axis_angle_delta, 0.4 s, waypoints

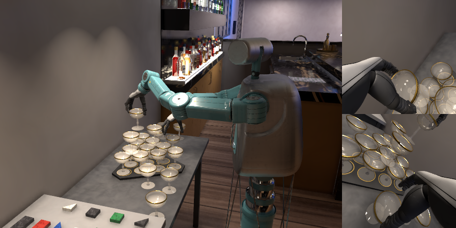R 527 -197 140, 0 0 -100, 86 50 0, 96, tips 15 -9 124, 21 102 125, 4 103 126. L 676 -1 313, -1 0 -100, -97 24 1, 81, tips 15 1 125, 21 -95 126, 4 -94 125. Base. Camera 81 1377 783, 27 -91 -31, -96 -28 1

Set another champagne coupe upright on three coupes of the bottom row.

right position: 0.0 0.0 0.0; rotation: -0.79 -0.21 -0.57 0.9; thumb: -0.1 0.0 0.1; index: 0.0 0.0 0.1; middle: 0.0 0.0 0.0
left position: 0.2 0.0 -6.5; rotation: -0.51 -0.82 -0.28 0.4; gripper: 6.6; thumb: 0.0 -1.2 0.1; index: 0.0 0.8 0.1; middle: 0.0 0.4 0.0
base: 0.1 0.0 0.0
